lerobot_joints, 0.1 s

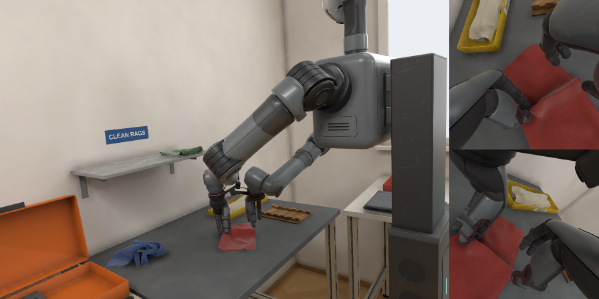R joints 45 12 -89 86 19 -102 135, 451 37 58, 0 -1 -100, 71 -71 1, 41, tips 17 18 123, 26 75 125, 6 75 125, -15 76 121. L joints 41 35 -66 81 59 -62 6, 521 112 26, -37 27 -89, -60 66 45, 0, tips 15 -38 124, 24 -50 125, 6 -54 125, -13 -47 121. Torso joints 795. Base. Camera -297 927 502, 69 -71 -13, -72 -69 -8
{"right_j1.pos": 45.3, "right_j2.pos": 12.4, "right_j3.pos": -88.6, "right_j4.pos": 86.4, "right_j5.pos": 19.5, "right_j6.pos": -102.0, "right_j7.pos": 135.3, "right_grip.pos": 43, "right_thumb_x.pos": 17.2, "right_thumb_y.pos": 18.0, "right_thumb_z.pos": 123.3, "right_index_x.pos": 26.1, "right_index_y.pos": 75.3, "right_index_z.pos": 124.6, "right_middle_x.pos": 5.6, "right_middle_y.pos": 75.5, "right_middle_z.pos": 124.6, "right_ring_x.pos": -15.1, "right_ring_y.pos": 75.7, "right_ring_z.pos": 121.3, "left_j1.pos": 41.5, "left_j2.pos": 35.3, "left_j3.pos": -66.5, "left_j4.pos": 81.1, "left_j5.pos": 58.7, "left_j6.pos": -61.9, "left_j7.pos": 6.0, "left_grip.pos": 0, "left_thumb_x.pos": 14.6, "left_thumb_y.pos": -38.2, "left_thumb_z.pos": 123.8, "left_index_x.pos": 23.8, "left_index_y.pos": -50.3, "left_index_z.pos": 124.9, "left_middle_x.pos": 5.6, "left_middle_y.pos": -53.9, "left_middle_z.pos": 125.2, "left_ring_x.pos": -12.6, "left_ring_y.pos": -47.3, "left_ring_z.pos": 121.2, "t1.pos": 794.6, "forward.pos": 0.0, "left.pos": 0.0, "turn_left.pos": 0.0}

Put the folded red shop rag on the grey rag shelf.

{"right_j1.pos": 46.3, "right_j2.pos": 8.8, "right_j3.pos": -89.0, "right_j4.pos": 81.1, "right_j5.pos": 21.2, "right_j6.pos": -100.9, "right_j7.pos": 136.4, "right_grip.pos": 43, "right_thumb_x.pos": 17.2, "right_thumb_y.pos": 17.5, "right_thumb_z.pos": 123.3, "right_index_x.pos": 26.3, "right_index_y.pos": 75.2, "right_index_z.pos": 124.6, "right_middle_x.pos": 5.6, "right_middle_y.pos": 75.7, "right_middle_z.pos": 123.9, "right_ring_x.pos": -15.3, "right_ring_y.pos": 75.5, "right_ring_z.pos": 121.3, "left_j1.pos": 44.1, "left_j2.pos": 32.4, "left_j3.pos": -67.2, "left_j4.pos": 76.6, "left_j5.pos": 61.4, "left_j6.pos": -66.4, "left_j7.pos": 5.3, "left_grip.pos": 0, "left_thumb_x.pos": 21.4, "left_thumb_y.pos": -70.8, "left_thumb_z.pos": 108.2, "left_index_x.pos": 21.7, "left_index_y.pos": -31.1, "left_index_z.pos": 115.8, "left_middle_x.pos": 5.6, "left_middle_y.pos": -43.0, "left_middle_z.pos": 119.6, "left_ring_x.pos": -13.1, "left_ring_y.pos": -47.7, "left_ring_z.pos": 121.2, "t1.pos": 793.6, "forward.pos": 0.0, "left.pos": 0.0, "turn_left.pos": 0.0}
